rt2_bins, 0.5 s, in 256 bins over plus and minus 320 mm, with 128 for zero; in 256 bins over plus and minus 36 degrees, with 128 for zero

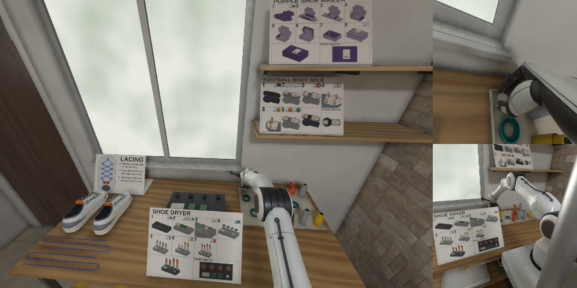R 927 30 30, 13 15 -98, 89 -44 6, 23, tips 22 44 177, 34 86 178, 9 90 179, -14 57 92, -30 56 83. Base. Camera 34 164 853, 88 7 -46, 8 -100 0

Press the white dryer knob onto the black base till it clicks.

0 119 135 153 127 128 142 241 128 129 127 128 127 128 128 127 127 128 128 126 128 129 126 128 128 128
